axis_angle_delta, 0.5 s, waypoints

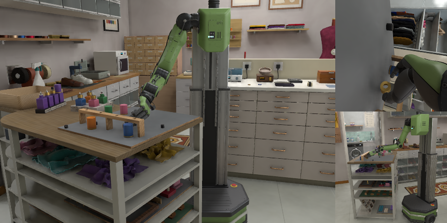R 599 -424 919, 46 -72 -52, 84 54 0, 29, tips 15 16 125, 15 77 126, 6 43 74, -10 40 67. Base. Camera 1801 -215 1260, -97 -4 -24, -3 100 -2

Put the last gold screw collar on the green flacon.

position: 1.0 -1.5 -1.0; rotation: -0.54 -0.46 -0.70 1.1; thumb: 0.0 0.0 0.0; index: 0.0 0.0 0.0; middle: 0.0 0.0 0.0; ring: 0.0 0.0 0.0
base: 0.0 0.0 0.0
